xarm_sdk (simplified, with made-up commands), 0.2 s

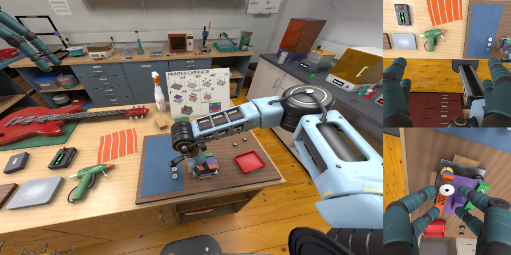R 391 -91 958, 8 -28 -96, 97 25 0, 30, tips 19 -23 131, 19 23 131, -19 20 131, -19 -20 130. L 476 304 1351, 0 0 -100, 0 -100 0, 112, tips 19 66 131, 19 -66 131, -19 -66 131, -19 66 131. Base. Head -10 45. Camera 134 -13 1447, 69 -12 -71, -17 -98 0
right.set_servo_cartesian([390.7, -91.4, 958.3, 179.8, 16.8, 104.3])
right.set_gripper_position(228)
right.move_thumb(18.9, -22.7, 131.0)
right.move_index(18.6, 23.4, 131.2)
right.move_middle(-18.6, 20.3, 130.7)
right.move_ring(-18.6, -19.9, 130.3)
left.set_servo_cartesian([476.1, 304.5, 1350.7, 179.9, 0.1, 0.0])
left.set_gripper_position(850)
left.move_thumb(18.6, 66.1, 131.0)
left.move_index(18.6, -66.1, 131.0)
left.move_middle(-18.6, -66.1, 131.0)
left.move_ring(-18.6, 66.1, 131.0)
base.move(0.0, 0.0, 0.0)
head.move(-10.0, 45.1)

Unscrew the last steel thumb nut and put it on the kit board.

right.set_servo_cartesian([380.7, -90.9, 958.4, 179.8, 16.8, 67.1])
right.set_gripper_position(221)
right.move_index(18.6, 22.9, 131.2)
right.move_middle(-18.6, 22.7, 130.6)
right.move_ring(-18.6, -22.2, 131.2)
left.set_servo_cartesian([476.1, 304.3, 1350.9, 179.9, 0.1, 0.0])
base.move(0.0, -0.1, 0.0)
